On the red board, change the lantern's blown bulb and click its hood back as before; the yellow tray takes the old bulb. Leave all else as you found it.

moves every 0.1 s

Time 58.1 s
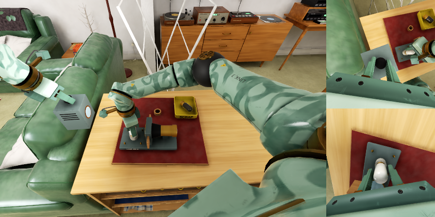C547 R468639345500600500448500585042e533556336 L417596348521591537588499453029e399556256 E468547

R500499500499443500500
R501500499499443500500
R501499500499443500500
R501499500500443500500
R500499500500443500500
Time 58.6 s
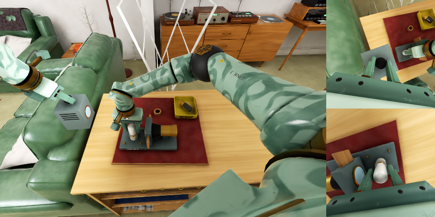C547 R468639345499600500400499498042e532552336 L417596348521591537588499453029e399556256 E468547

R500500499499443499500
R500500499499454499500
R500499499500475500500
hold
R501499500
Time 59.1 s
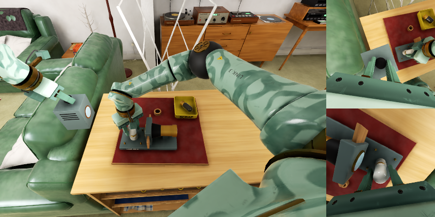C547 R468639345500600501421500438042e530550336 L417596348521591537588499453029e399556256 E468547

R501499500500500500486
hold
hold
hold
R501500499500511500496
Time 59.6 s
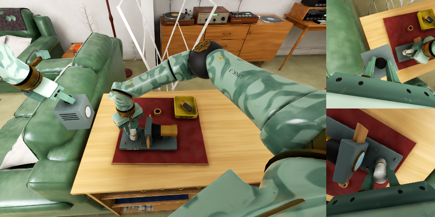C547 R468639345500600500420500440031e530550336 L417596348521591537588499453029e399556256 E468547

R500500499500533500500
R500500499501550500500
R500500499501556500500
R501500500501557500500
R501500500501557500500
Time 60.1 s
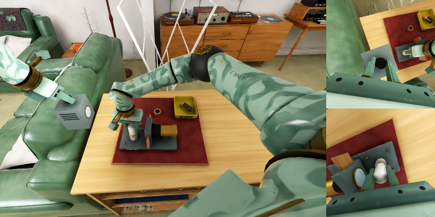C547 R468639345499600500404499527031e532552336 L417596348521591537588499453029e399556256 E468547

R501500500501557500500
R500500499501557499500
R500500499501557499500
R500500499501557500500
R500500499501557500500e504511499
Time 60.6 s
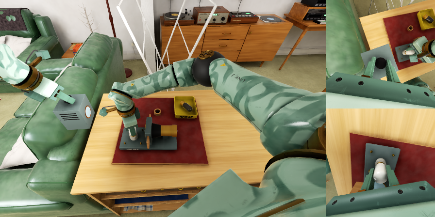C547 R468639345499600500474500597031e533556336 L417596348521591537588499453029e399556256 E468547

R500500499501558500500
R500500499501558500500
R500499499501557500500
R500499499501557500500
R500499499501557500500
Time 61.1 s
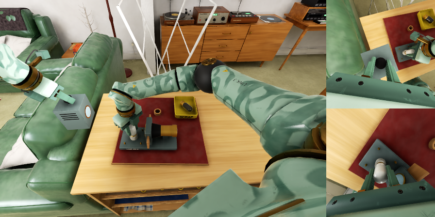C547 R468639345499600500563501577031e535561335 L417596348521591537588499453029e399556256 E468547

R500499499501557499500
R500499499501557499500
R500499499501558499500
R500499499501557499500
R500499499501557499500
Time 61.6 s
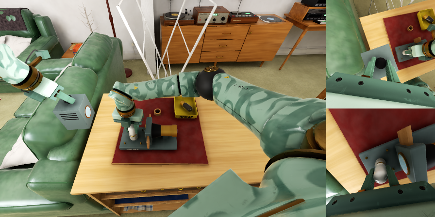C547 R468639345499600500596501474031e537567333 L417596348521591537588499453029e399556256 E468547

R500499499501557499500
R499499498501557499500
R499499498501557499500
R499499498500555499500
R499499498500548500500
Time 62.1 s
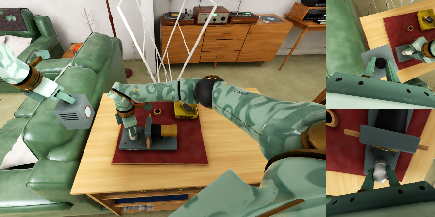C547 R468639345500600500530500405032e537572331 L417596348521591537588499453029e399556256 E468547

R500499499501537500500
R502499499500519500500
R503499499500507500500
hold
hold
R501499499500500500500
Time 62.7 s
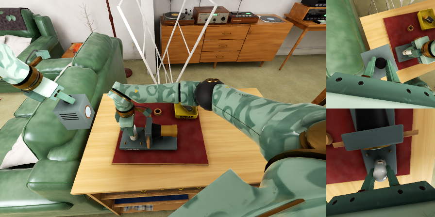C547 R468639345499600501506501400031e538574330 L417596348521591537588499453029e399556256 E468547

hold
hold
R501499499
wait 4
R500499499500500500515
hold
hold
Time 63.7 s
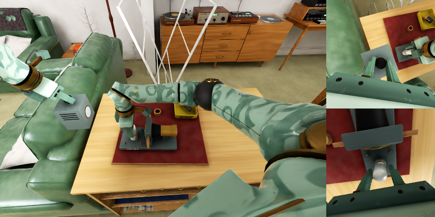C547 R467639345499600500506500400046e537574331 L417596348521591537588499453029e399556256 E468547

hold
R501499500
R502494500
R502486499 L501499499
R501474499500498500500 L507498499
R501464499500497499500 L515498498
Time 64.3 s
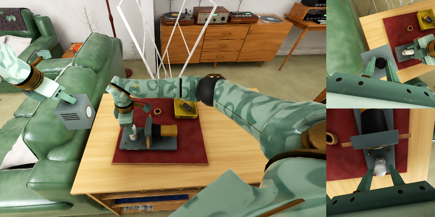C547 R468634345499600501507501400046e539571332 L418596348521591537588499453029e399556256 E468547

R502462500500496499500 L529499497500501500500
R506466502501496500510 L542499497500502500500
R518473507504496501500 L553499497500503500500
R532480512507496502511 L558498496500503500500
R544486516509495503500 L561499495500504500500
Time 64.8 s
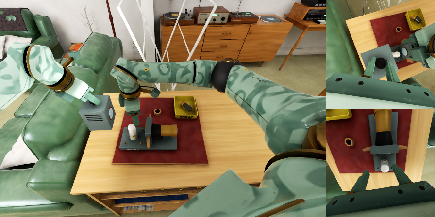C547 R477617348498600508515508402066e547562336 L443596346522591536586500449029e404558259 E468547

R550490518510495503510 L559498496500503500500
R552491520511495503500 L554499496500503500500e523504514
R552491520512495503500 L548498497500503500500
R552491519512495502500 L535498497
R551492519512495501500 L521498498
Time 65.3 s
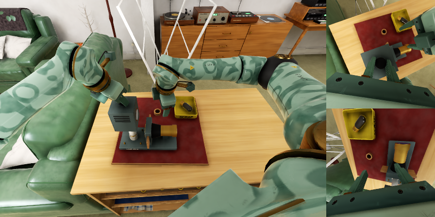C547 R505612358491595529523530408076e578558333 L467595344523591535584500445029e414559266 E468547

R546492517511496501500 L509499498
R540493515509497501500 L503499499
R529495511507498501500
R518497506504498501500
R508498503502499500500
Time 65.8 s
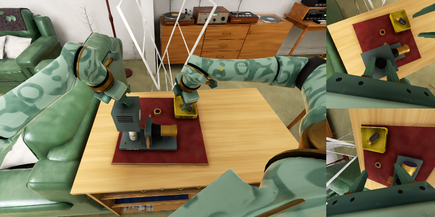C547 R521610364487591540527542414076e597553325 L469595344523591535584500445029e415559267 E468547

hold
hold
R500499499
hold
L500502499
L500508499
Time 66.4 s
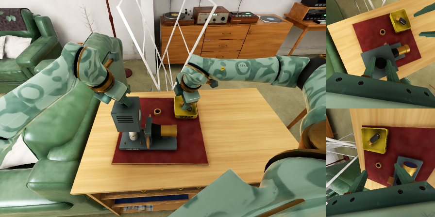C547 R521609364488591541527543414076e597553324 L469596344523591535584500445029e415559267 E468547

L500518500
L500528500
L500535499
L500538499
L500535499
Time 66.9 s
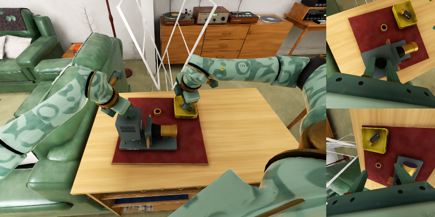C547 R521609364488591541527542414076e597553324 L469613344523591535584500445029e417567264 E468547

L500527500
L500519500
L500513499
L500507499
Le503505499
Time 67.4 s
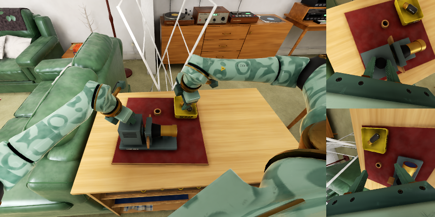C547 R521609364488591541527542414076e597553324 L469622344523591535584500445029e419572263 E468547

L500500499
hold
hold
L500504499
L500508499499500500500
L500511499
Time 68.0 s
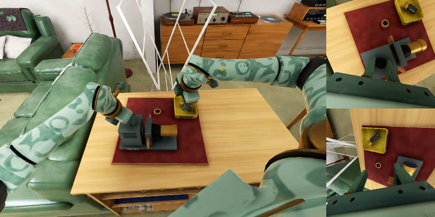C547 R521609365488590541527543414076e597553325 L469623345523591535584500445029e420574263 E468547

L500515499
L500516499
L501514499
L500510499
L500506499
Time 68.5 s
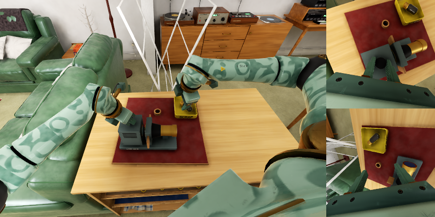C547 R521610365488590541527543414076e597553325 L469623345523590536584500445029e419575263 E468547

L501501499
L501498499
L501497499
hold
hold
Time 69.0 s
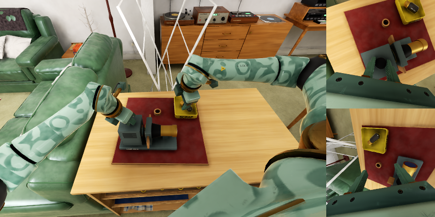C547 R521609364488591541527542414076e597553324 L469623344522591534584500445029e420574263 E468547

L501498499500500499519
hold
L500499499
hold
L499497499
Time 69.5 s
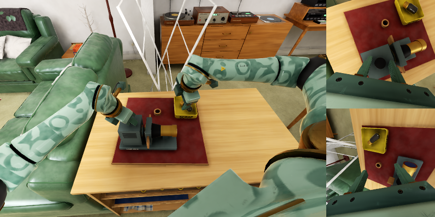C547 R521610365488591541527542414076e597553324 L469622344523591534584499445048e419574263 E468547

L498492497
L495484493
L492474489
L486465487500500500514
L477460486
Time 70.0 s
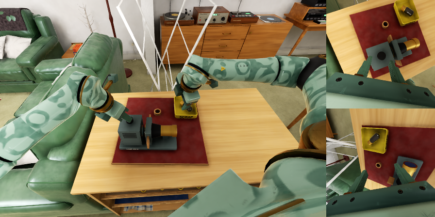C547 R521610365488591541527542414076e597553324 L464610340523591535584500446048e412569261 E468547

L472462486500500500528
L471468488
L476476492
L484483495
L492491497
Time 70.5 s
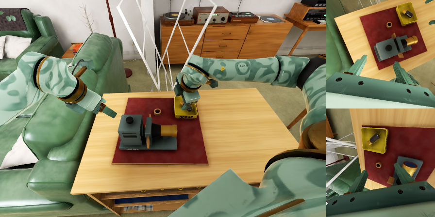C547 R521610365488591541527542414076e597553324 L453597336523591535584500446076e401561257 E468547

hold
L499499499
hold
hold
L500500500
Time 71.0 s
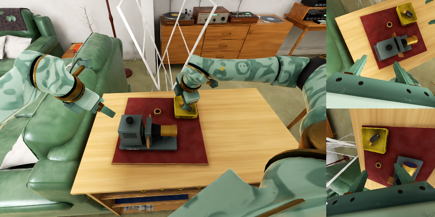C547 R521610365488591541527542414076e597553324 L452596335523591535584500446076e400560256 E468547

hold
hold
hold
hold
hold
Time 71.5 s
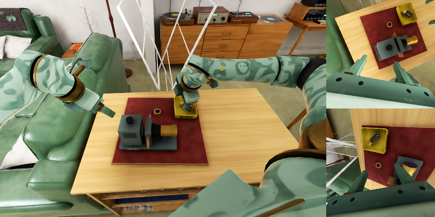C547 R521610365488591541527542414076e597553324 L452596335523591535584500446076e400560256 E468547

done
